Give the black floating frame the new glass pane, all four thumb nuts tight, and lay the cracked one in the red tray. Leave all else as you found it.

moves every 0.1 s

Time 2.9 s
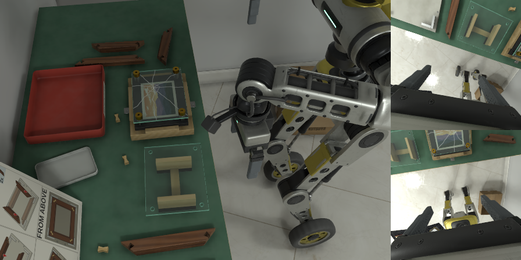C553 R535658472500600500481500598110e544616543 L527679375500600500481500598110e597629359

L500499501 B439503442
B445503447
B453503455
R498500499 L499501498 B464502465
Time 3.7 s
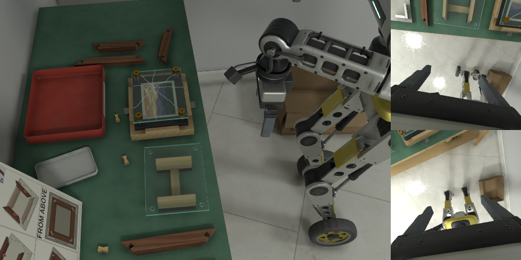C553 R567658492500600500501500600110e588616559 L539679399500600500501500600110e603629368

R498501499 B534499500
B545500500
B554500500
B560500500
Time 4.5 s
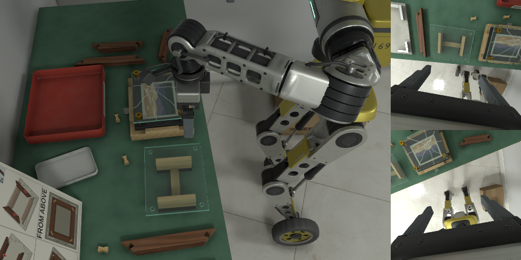C553 R521658492500600500501500600110e543616559 L493679399500600500501500600110e559629369

B543500500
B531500500
B518500500
L502499500
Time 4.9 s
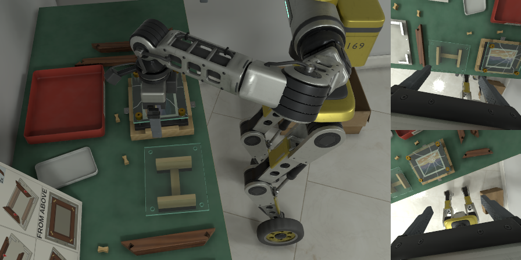C553 R506658492500600500501500600110e529616560 L479679399500600500501500600110e545629369

hold
hold
hold
hold
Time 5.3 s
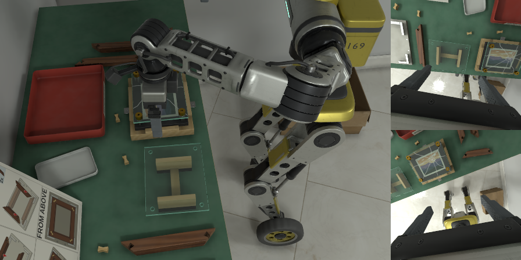C553 R507658492500600500501500600110e529616560 L479679399500600500501500600110e545629369

hold
hold
R499502500500504500500 L504501497501500502500
R498505499500511500460 L508504494503500504500
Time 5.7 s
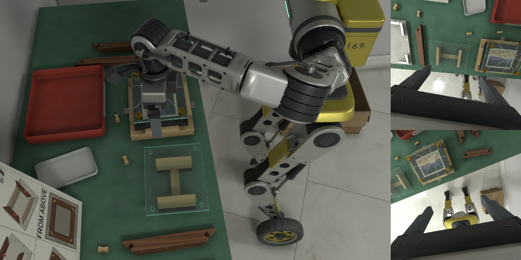C553 R506658492500600500503500600110e529616560 L480679398499600500501500600110e546630368

R497511498500525500460 L519512490508502510500
R495517498500538500460e504495498 L529519490513503515460
R493520497500544500463e505493496 L530525497517505518460
R493520497500544500500e505493494 L525528505519507518460
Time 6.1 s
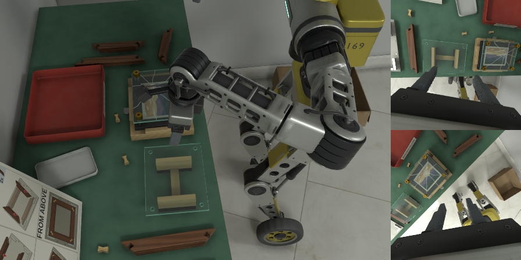C553 R504665491500600500550500587034e530614559 L490686395480596518507483598070e564648354

R492522498500546500500e504494493 L519531511519513519464
R491523498500551500500e504493492 L514535512516523524500
R492524497500554500500e504492489 L510537511511531529500e537588514
R491525497500556500500e505492487 L502533510503537532500e524569519
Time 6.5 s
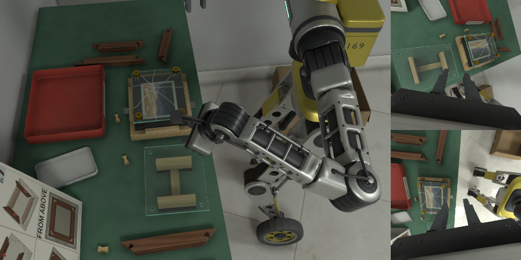C553 R501675490500600500595500531034e532612555 L496701400461578549545470584034e582685353

R491526497500558500500e504492484 L495526511494539534500
R490527497500559501500e504492482 L490521512488539535500
R491527497500558501500e503493480 L488517513485538535500
R491526497500558500500e498499484 L486514514483538535500
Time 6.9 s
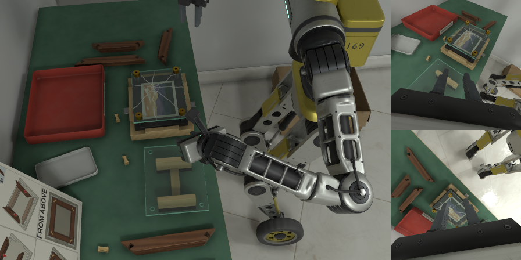C553 R497686489500600500586500449034e533608547 L493710405458564564588514545034e583699358

R490526497499558500500e491506489 L486512515481537535500
R490527497500559500500e489508490 L485510516480537535500e480508503
R491526497500559500500e487510491 L485508516479538533500e475505503
R491526497500558501500e485513495 L485507517477538531500e468500502
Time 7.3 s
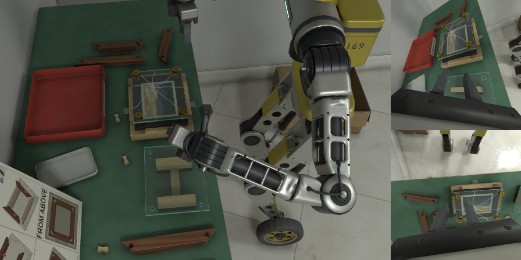C553 R493697488501600500517500401034e528612542 L487715412463563569577562485034e574701359

R491525497500556501500e483516497 L484505518475536527500e464493501
R492523497500551500500e484516498 L483503517475531519500
R492521497500546500500e486515498 L483501515476526512500
R493520498500543500500e490513496 L480500517477523507500
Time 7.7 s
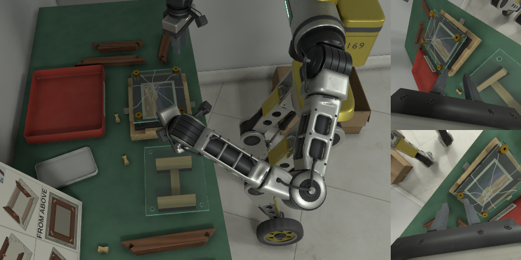C553 R489708486500600500445500417034e522618541 L480717419474576559537565433034e557699361

R494519498500542500500e491512497 L475500520475520503500
R494519498500542500500e489514499 L472499522473518500500
R493519498500542500500e491512496 L470503526471525500500
R493520498500541500500 L468509530469534499500
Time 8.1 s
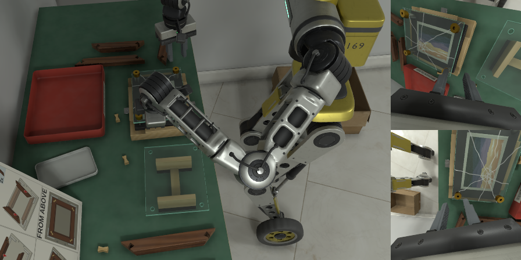C553 R486716486500600500407500464034e517624539 L468718428487594532509533406034e530696376

R495518498500531500500 L473512528472537497500e448474548
R497514499500517501500 L481510521478533496500e463466535
R500508500500507501500 L489507510486523497500e480473519
R501504500 L495504504493511499500e491484508
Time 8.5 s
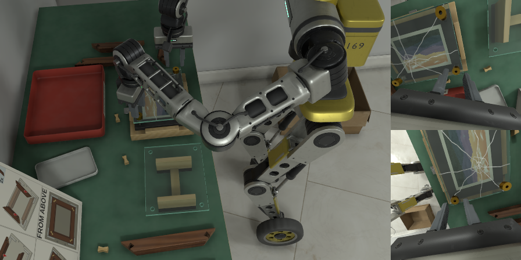C553 R485722485500600500400500495034e516625535 L460722437500600502464502407034e513684392

hold
hold
L500500500501500500500
hold
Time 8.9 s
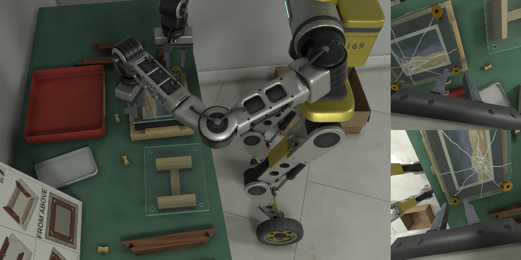C553 R485722485500600500400500495034e516625535 L459722438500600500462500408034e513683392

hold
R500501500500502500500 L500501500
R500504500500504500500 L500504500500501500500
R500509500500508500500 L500509500500502500500e501497497
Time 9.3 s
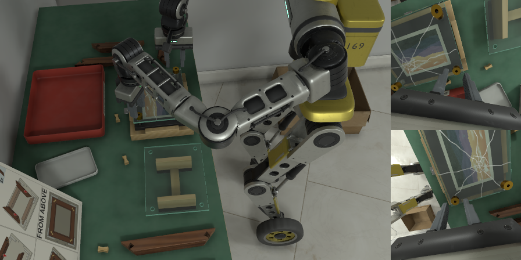C553 R485723485500600500400500497034e516625534 L459722438500600500462500408034e513683392

R501515499499513499500 L500515499500503500500e502497495
R501514499499513499500 L500514499
R501510500500509500466 L501510500500501500466
L501505500500501500500
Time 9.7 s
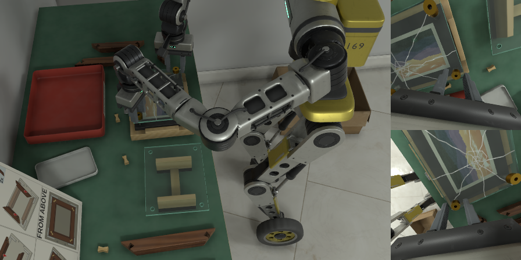C553 R485728485500600500401500514034e515627532 L459728437500600500459500409034e513683391

R500502500500502500500
R500500500
R500500500500499500500 L500501500500499500500
R500500500500483500500 L500501500500483500500
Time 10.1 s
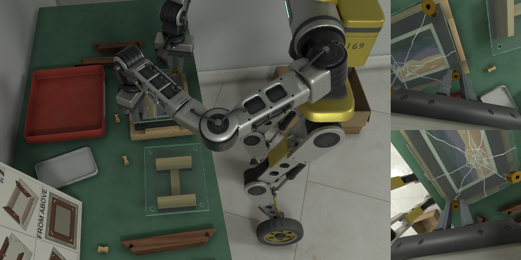C553 R485728485500600500401500515019e515627532 L459728437500600500459500409019e514683391

R500500500500460500500 L500501500500460500500
R500500500500445500500e489519522 L500501500500445500500
R500500500500442500500 L500501500500441500500
R500500500500442500500 L500501500500441500500
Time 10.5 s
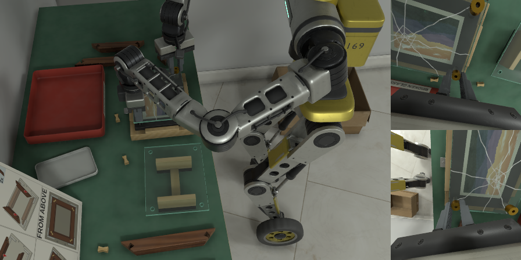C553 R485728485500600500415500448019e512633539 L459728437500600500526500404019e514686392

R500500500500442500500 L500501500500441500500
R500500500500441500500 L500501500500441500500
R500500500500441500500 L500501500500441500500
R500500500500441500500 L500501500500441500500
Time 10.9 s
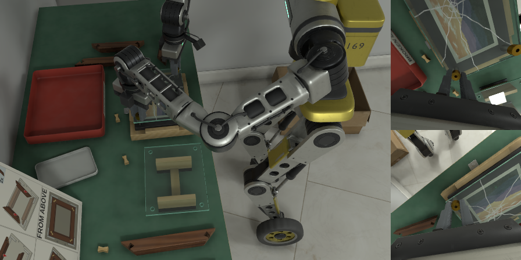C553 R485728485500600500484500401019e510639544 L459728437500600500590500457019e514689393

R500500500500442500500 L500501500500441500500e500503502
R500500500500442500500 L500501500500441500500e500497498
R500500500500441500500 L500501500500441500500
R500500500500441500500 L500501500500441500500
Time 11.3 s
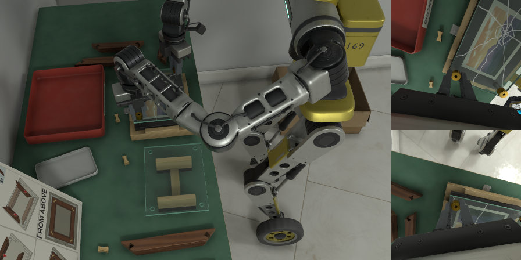C553 R485728485500600500565500424019e508644547 L460728437500600500591500540019e514689393

R500500500500442500500 L500501500500441500500e500499499
R500500500500442500500 L500501500500441500500
R500500500500441500500e499506502 L499501500500441500500e500500501
R500500500500441500500 L499501500500441500500e500498499
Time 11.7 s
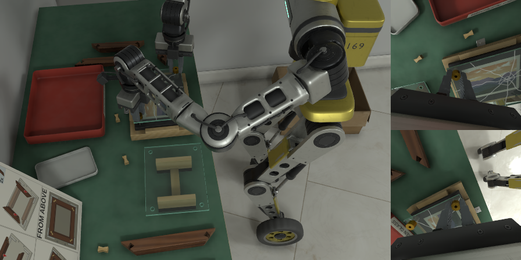C553 R485728485500600500600500499019e508648549 L460728437500600500529500596019e514690393

R500500500500441500500 L499501500500441500500
R500500500500441500500 L499501500500441500500
R500500500500441500500 L499501500500442500500e500498499
R500500500500442501500 L499501500500442500500
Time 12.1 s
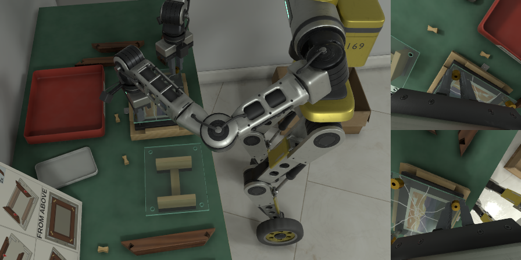C553 R485728485500600500573500568019e507651550 L460728437500600500455500589019e514690393

R500500500500442501500 L500501500500441500500e500501500
R500500500500441500500e500504501 L500501500500441500500e500498499
R500500500500441500500 L500501500500441500500
R500500500500441500500 L500501500500441500500
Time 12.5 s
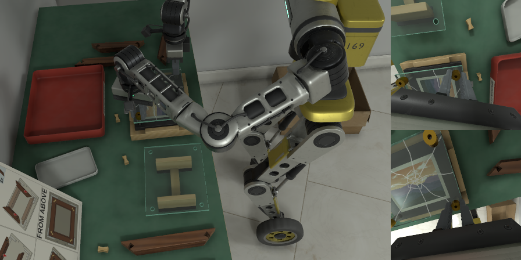C553 R485728485500600500485500599019e507653551 L459728437500600500401500514019e514689393

R500500500500442500510 L500501500500442500510
R500500500500459500509 L500501500500459500509
R500500500500482500500 L499501500500481500500
hold
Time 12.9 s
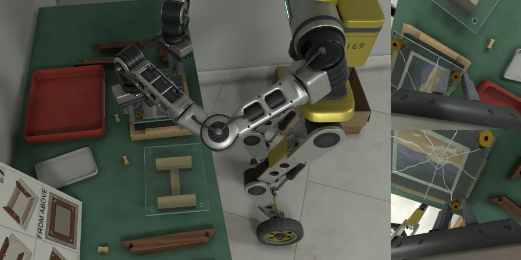C553 R485728485500600499433501574028e507656552 L459729437500600500410500456028e515692395

L500499500500501500500
R500501500500518500500e500495498 L500499500500518500500e500494496
R500500500500542500500 L500500500500542500500
R500499499500556500500 L500500500500557500500
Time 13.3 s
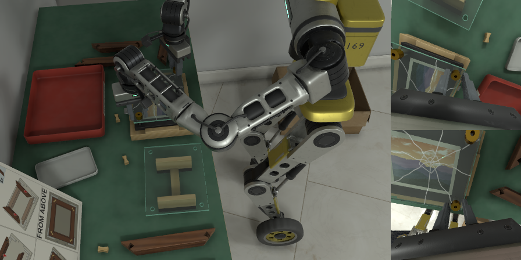C553 R485728485500600500447500585028e507654552 L459728437500600500404500473028e514690394

R500500500500560500500 L500500500500560500500
R499501500500561500500 L500500500500560500500
R500500500500561500500e501492497 L500500500500561500500
R500499500500561500500 L500500500500561500500
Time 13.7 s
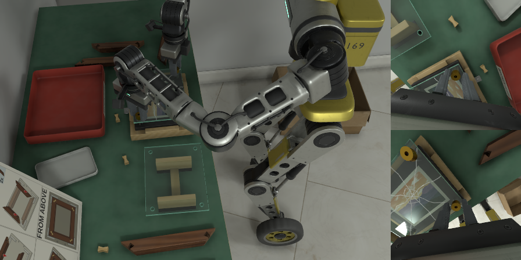C553 R485729485500600500532500595028e507652551 L459728437500600500418500557028e514688393

R500500500500561500500 L500500500500561500500e500491495
R500500500500561500500 L500499500500561500500
R500500500500560500500e501492496 L500500499500560500500
R500500500500560500500 L500500500500560500500
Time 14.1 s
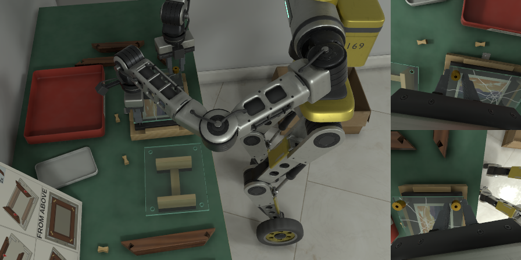C553 R485728485500600500597500524028e507649549 L459728437500600500504500600028e514684391

R500500500500561500500 L500500500500561500500
R500500500499561500500e502490495 L500500500500561500500
R500500500500561500500 L500500500500561500500
R500500500500560500500 L500500500500561500500
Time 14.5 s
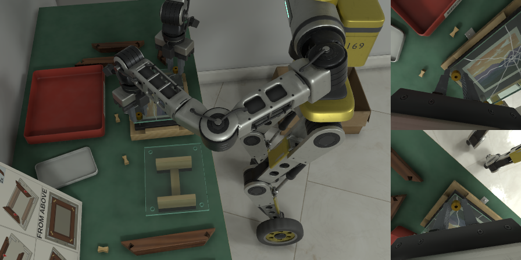C553 R485728485500600500586500449028e508645547 L459728437500600500573500568028e514683391

R500500500500560500500 L500500500500560500500e499492498
R500500500500561500500 L500500500499560500500
R501500500500561500500 L500499500500561500500
R500500500500561500500e504486491 L500500500500561500500
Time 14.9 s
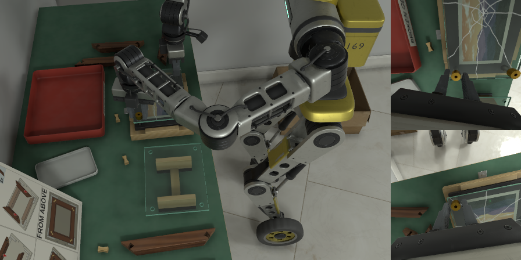C553 R485728485500600500503500400028e509641545 L459728437500600500597500475028e513680390

R500500500500560500500 L500500500500560500500
R500499500500560500500 L500500500500561500500
R500499500500561500500 L500500500500561500500
R500500500500561500500 L500500500500561500500
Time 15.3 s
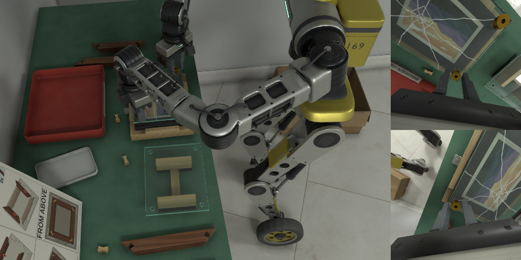C553 R485728485500600500424500435028e511635541 L459728437500600500541500409028e513679390

R500500499500560500472 L500500500500560500472e500493498
R500500500500543499500 L500500500500543500500
R500500500500519500500 L500500500500519500500
R500500500500504500500
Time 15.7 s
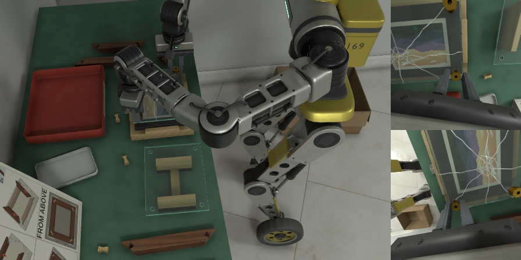C553 R485728485500600500400500490019e513632537 L459728437500600500482500402028e513677389

hold
hold
hold
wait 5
R500500500500475500500 L501500500500475500500
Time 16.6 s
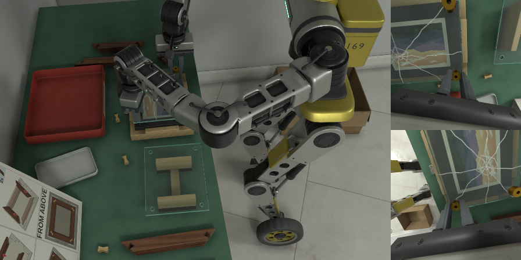C553 R485728485500600500400500490019e513632537 L459728437500600500482500402019e513677389

R500500500500450500500 L501500500500451500500
R500500500500440500500 L501500501500440500500
R500500500500440500500 L501500501500439500500
R500500500500440500500 L500500501500439501500
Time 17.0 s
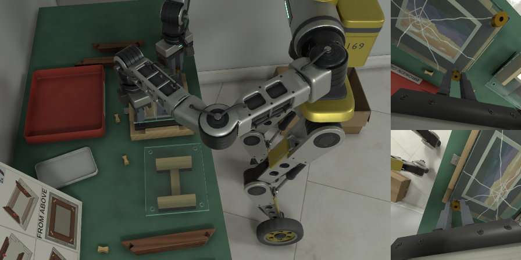C553 R485728485500600500429500429019e510637542 L459728437500600500548500412019e513679390

R500500500500440500500e496510507 L500500501500440501500e500503500
R500500500500439500500 L500500501501440500500
R500500500500439500500 L500500501501439500500
R500500500500439500500 L500500501500439500500
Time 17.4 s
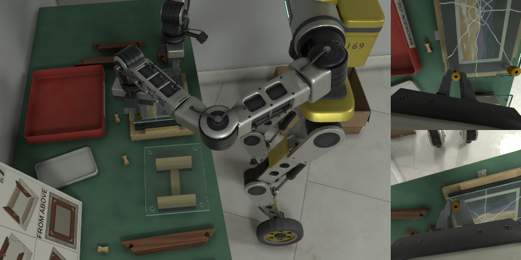C553 R485728485500600500510500401019e509642546 L460728437500600500598500482019e513681390

R500500500500439500500 L500500501500440500500e501502500
R500500500500440500500 L500500501500440501500
R500500500500440500500 L500500501500439501500
R500500500500439500500e499506503 L500500501500439501500
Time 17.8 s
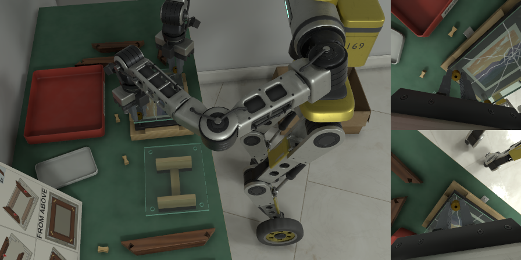C553 R485728485500600500589500455019e508647548 L460728437500600499568500573019e513683391

R500500500500439500500 L500500501501439500500
R500500500500439500500 L500500501501439501500
R500500500500439500500 L500500501500439500500e501504501
R500500500500440501500 L500500501500440500500
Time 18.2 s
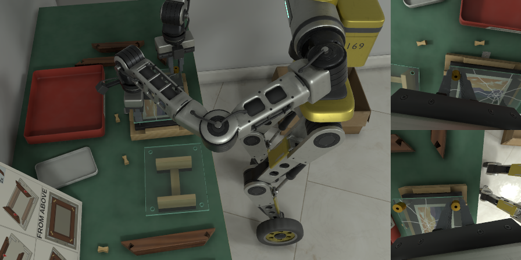C553 R485728485500600500591500541019e507650550 L460728437500600500486500599019e514685391

R499500500500440500500 L500500500500440500500
R500500500500439500500e499505501 L500500500500439500500
R500500500500439500500 L500500500500439500500
R500500500500439500500 L500500500500439500500
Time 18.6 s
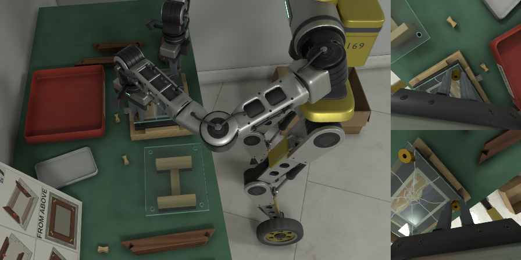C553 R485728485500600500536500593019e507653551 L460728437500600500420500560019e514688393

R500500500500439500500 L500500500500439501500e501506502
R500500500500439500500 L500500500500439501500
R500500500500444500510 L500500500500443500510
R500500500500464500509 L500500500500464500509
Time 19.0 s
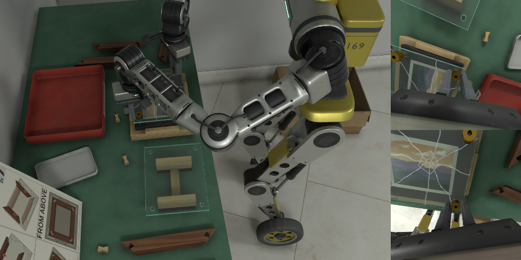C553 R485728485500600500442500582029e507656552 L460728437501600500406501467029e514691394

R500500500500486500500 L500500500500487501500
L500500500500498501500
R500500500500504500500e500497498 L500500500500504500500
R500500500500525500500e501493499 L500500500500525500500
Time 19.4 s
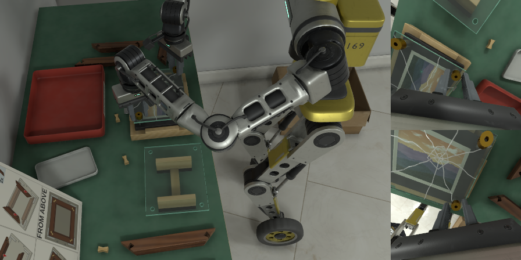C553 R485728485500600500434500575028e507656552 L460728437500600500409500458028e514692395

R500500500500548500500 L500500500500548500500
R500500499500559500500 L500500500500558500500e499489494
R500500500500560500500 L500500500500560500500
R500500500500561500500 L500500500500561500500
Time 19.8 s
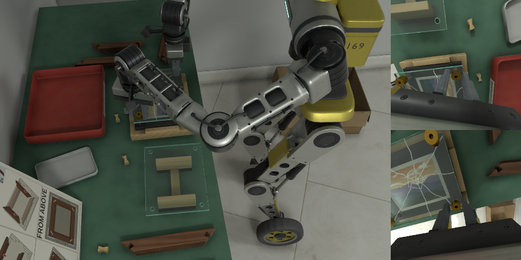C553 R485728485500600500506500600028e507653551 L460728437500600500406500533028e514688393

R500500500500561500500 L500500500500561500500
R500500500500561500500e501492497 L500499500500561500500
R500500500499560500500 L500500499500561500500
R500499500500560500500 L500500500500560500500
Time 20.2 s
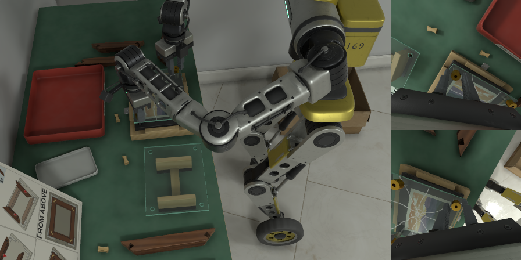C553 R485728485500600500581500558028e507650550 L460728437500600500467500594028e514686391

R500500500500561500500 L500500500500560500500
R500500500500561500500e502490495 L499500500500561500500e499492498
R500500500500561500500 L500500500499561500500
R500499500500561500500 L500500500499561500500
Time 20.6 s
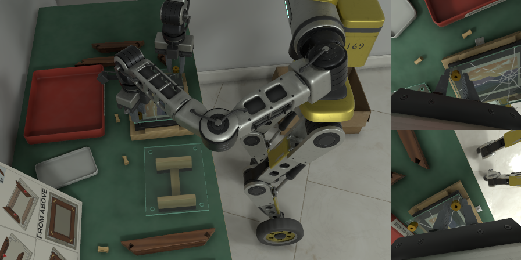C553 R485728485500600500596500473028e508647548 L460728437500600500552500585028e514683391

R500500500500560500500 L500500500500561500500
R500500500500560500500 L500500500500560500500
R500500500500561500500e503487493 L500500500500560500500
R500500500500561500500 L500500500500561500500
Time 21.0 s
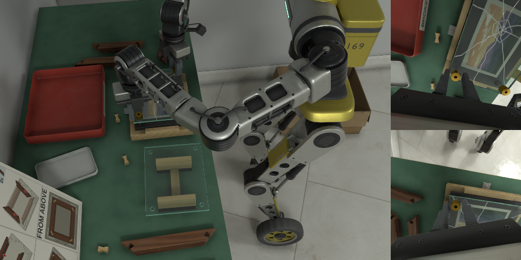C553 R485728485500600500540500408028e509643546 L460728437500600500599500513028e513681390

R500500500500561500500 L500500500500561500500e499491498
R500500500500561500500 L500500500500561500500
R500500500500560500500 L500499500500560500500
R501500500500560500500 L500500500500560500500
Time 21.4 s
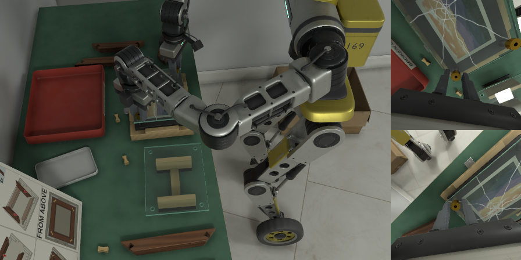C553 R485728485500600500453500411028e510638543 L460728437500600500572500431028e513679390

R500500500500561500500 L500500500500561500500
R500500500500561500500 L500500500500561501500
R500500500500556500472e506486487 L500500500500557501472
R500500500500536500500 L500500500500536500500
